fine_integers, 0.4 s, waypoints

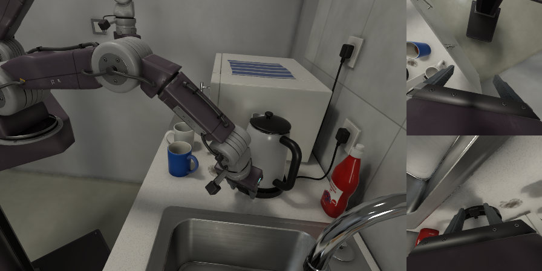R 494 -542 949, 50 13 -86, -25 97 0, 52. L 407 -24 1167, 0 0 -100, 0 100 0, 110. Camera 55 -835 1421, 58 64 -50, 76 -64 6
49412,-54154,94939,-3345,25816,930,5247,40654,-2432,116714,-3,-31404,22,11000

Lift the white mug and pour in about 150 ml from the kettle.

48698,-54508,96741,-3294,25789,883,5247,42097,-4118,115099,-868,-32079,770,11000
